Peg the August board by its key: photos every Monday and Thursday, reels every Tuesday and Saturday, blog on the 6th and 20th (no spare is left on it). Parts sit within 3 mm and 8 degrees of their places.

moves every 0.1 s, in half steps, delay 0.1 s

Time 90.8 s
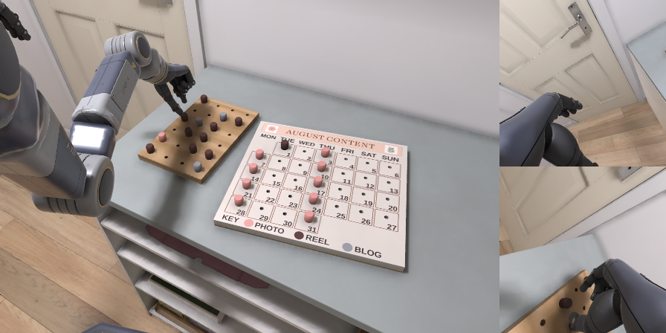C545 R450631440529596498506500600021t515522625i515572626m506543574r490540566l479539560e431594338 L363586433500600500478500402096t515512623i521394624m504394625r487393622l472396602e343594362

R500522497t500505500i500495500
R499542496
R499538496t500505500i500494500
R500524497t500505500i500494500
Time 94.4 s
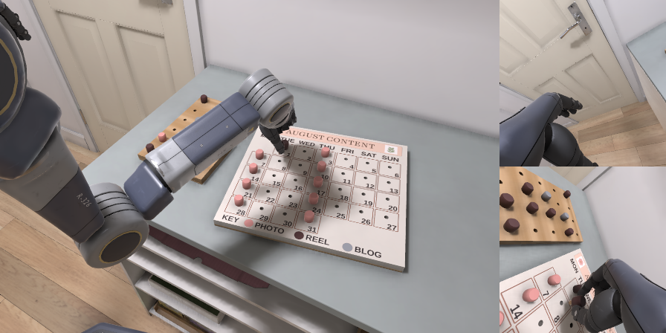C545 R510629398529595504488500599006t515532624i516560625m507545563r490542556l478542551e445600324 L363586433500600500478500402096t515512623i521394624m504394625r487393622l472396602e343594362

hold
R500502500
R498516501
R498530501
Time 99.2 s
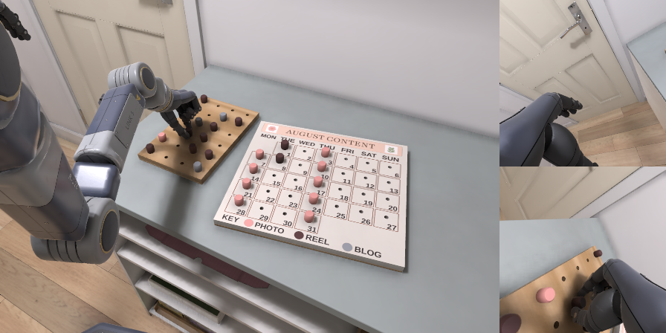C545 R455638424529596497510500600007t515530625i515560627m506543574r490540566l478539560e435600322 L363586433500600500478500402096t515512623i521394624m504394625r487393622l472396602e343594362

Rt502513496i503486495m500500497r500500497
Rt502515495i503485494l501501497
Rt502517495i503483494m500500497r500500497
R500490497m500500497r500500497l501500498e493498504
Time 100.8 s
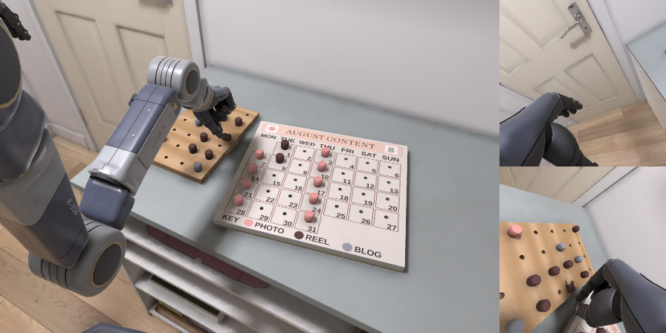C545 R481627404529596500500499600000t515538625i517552626m506544574r490540566l479539560e439602312 L363586433500600500478500402096t515512623i521394624m504394625r487393622l472396602e343594362

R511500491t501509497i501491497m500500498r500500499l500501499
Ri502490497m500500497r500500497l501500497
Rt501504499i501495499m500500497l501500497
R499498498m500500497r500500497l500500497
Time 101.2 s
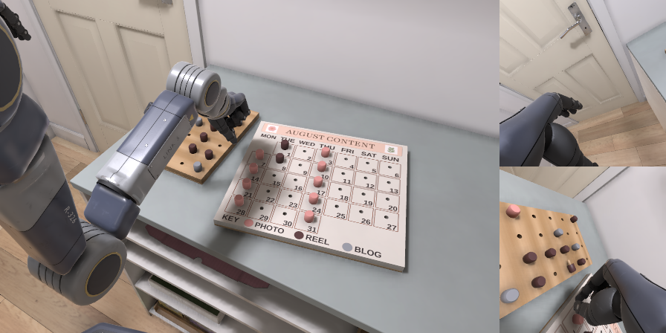C545 R485627402529596501499500600000t515540624i517551625m506544572r490540564l479539558e439602311 L363586433500600500478500402096t515512623i521394624m504394625r487393622l472396602e344594362

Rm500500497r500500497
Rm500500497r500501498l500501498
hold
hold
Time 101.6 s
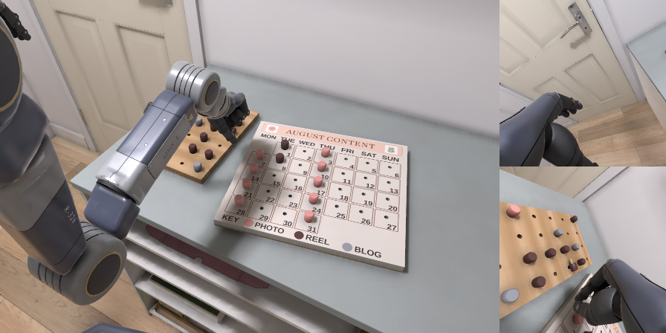C545 R485626402529596501499500600000t515539624i517550625m506544569r490541561l479540555e439602312 L363586433500600500478500402096t515512623i521394624m504394625r487393622l472396602e344594362

R500500500501500502500
R500500503502502506500t500502499i500499500m500500501
R501498504504504510500t500495500i499507501m500500503r500500502l500500502
R502498509503506516500t500488500i498516501m500500505r500499505l500499504
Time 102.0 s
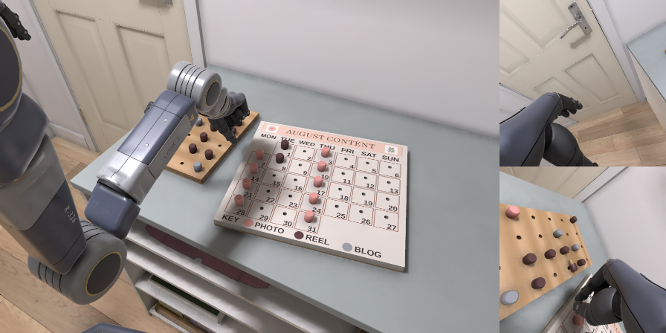C545 R485627403526596501500499600000t515539624i517551625m506544569r491541561l479540555e439602313 L363586433500600500478500402096t515512623i521394624m504394625r487393622l472396602e343594362

R502500511503508519500t500487500i498517500m500500505l500499504
R500500516504510523500t500491500r499500502
R502502517507512529500r499500501l500500501
R504502520508512530500
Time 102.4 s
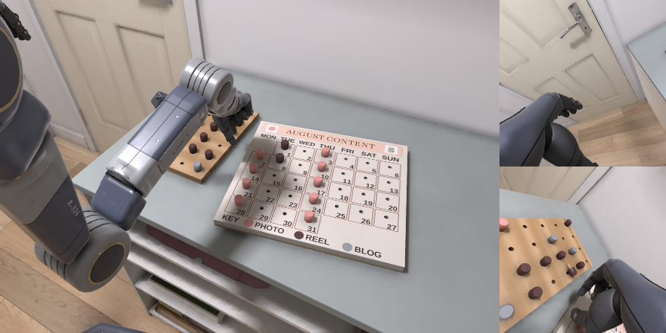C545 R484627406511599503507496600014t515526624i515567626m506544574r490540565l479539559e440601318 L363586433500600500478500402096t515512623i521394624m504394625r487393622l472396602e343594362

R503502521508512533500r500500501
R503502521509514535500
R503502521508514533500
R503504521508514533500
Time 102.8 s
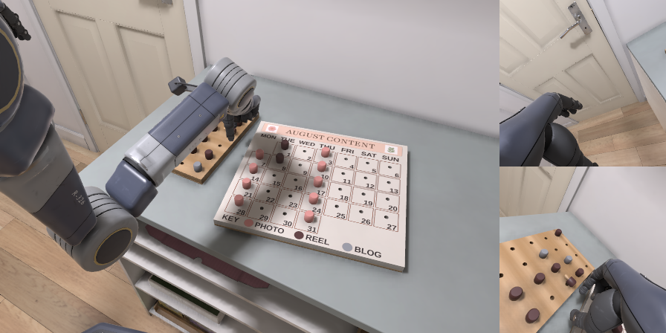C545 R484628411486599509518493598015t515526624i515568626m506544574r490540566l479539559e441600325 L363586433500600500478500402096t515512623i521394624m504394625r487393622l472396602e343594362

R502504520508514533500t500501500
R503504519508514533500
R503504521509514535500
R502506520509514535500
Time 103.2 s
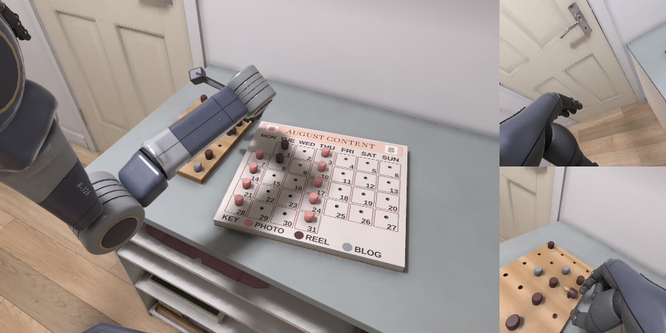C545 R484629417463591517530494595015t515526624i515568626m506544574r490540566l479539559e443598330 L363586433500600500478500402096t515512623i521394624m504394625r487393622l472396602e343594362

R502504520508514533500
R500504518505512530500
R500504516507510526500
R502502511504508520500
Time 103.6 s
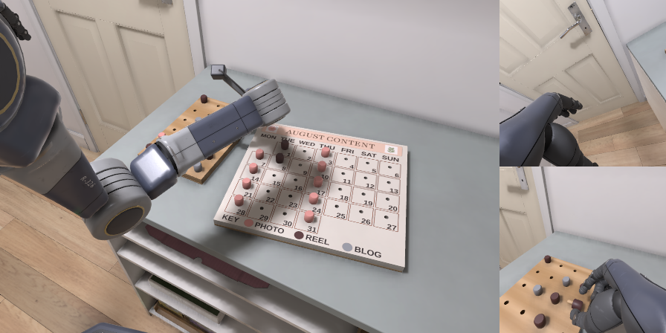C545 R484630422444579526540498592015t515527624i515568626m506544574r490540566l479539559e445596334 L363586433500600500478500402096t515512623i521394624m504394625r487393622l472396602e343594362

R499500508503506513500
R498500504502504509500
hold
hold
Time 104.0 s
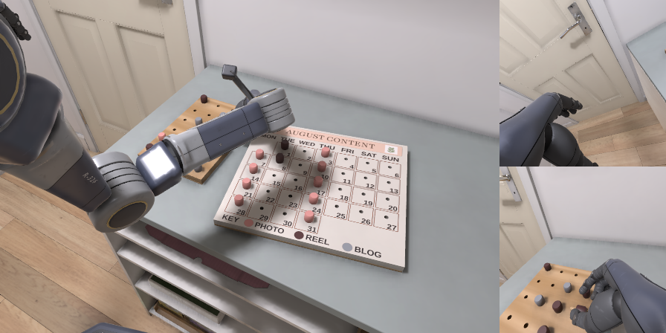C545 R483630424438572530544500590015t515527624i515568626m506544574r490540566l479539559e446596335 L363586433500600500478500402096t515512623i521394624m504394625r487393622l472396602e343594362

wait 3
R497500497
hold
hold
R499498498
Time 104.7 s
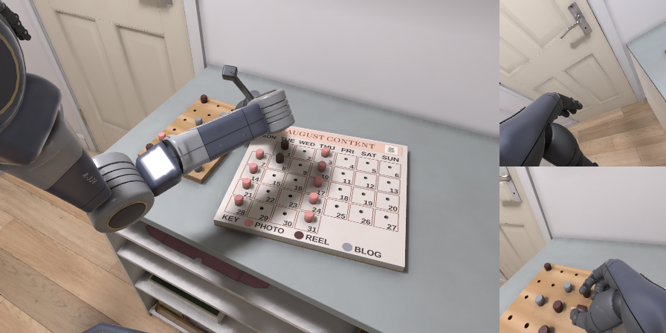C545 R483630424438573530544500590015t515527624i515568626m506544574r490540566l479539559e445596335 L363586433500600500478500402096t515512623i521394624m504394625r487393622l472396602e343594362

hold
R499510498
R499532498
R499542498499500498500
R500534497
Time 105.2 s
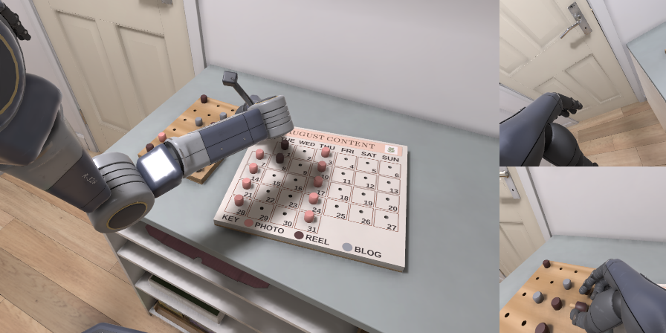C545 R483636424438573530543500590015t515527624i515568626m506544574r490540566l479539559e446596335 L363586433500600500478500402096t515512623i521394624m504394625r487393622l472396602e343594362

R500520497
R499510498
hold
R499500498
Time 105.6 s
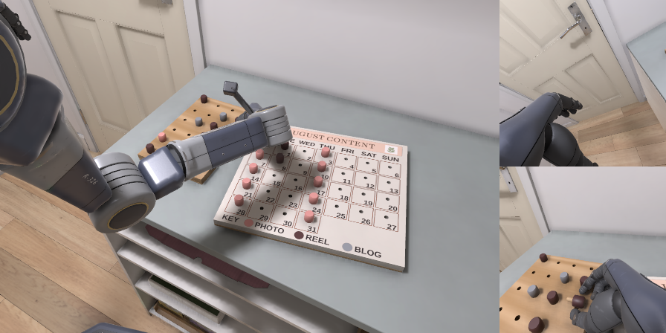C545 R483639424439573530544500590015t515527624i515568626m506544574r490540566l479539559e446596335 L363586433500600500478500402096t515512623i521394624m504394625r487393622l472396602e343594362

hold
hold
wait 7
Rt500505500i500496500
hold
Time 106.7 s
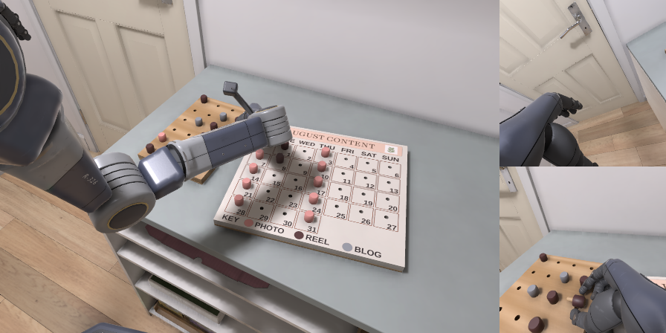C545 R483639424439573530544500590013t515527624i515567626m506544574r490540566l479539559e446596335 L363586433500600500478500402096t515512623i521394624m504394625r487393622l472396602e343594362

Rt500505500i500495500
Rt500505500i501495500
Ri501495500
Rt500502499i500497499
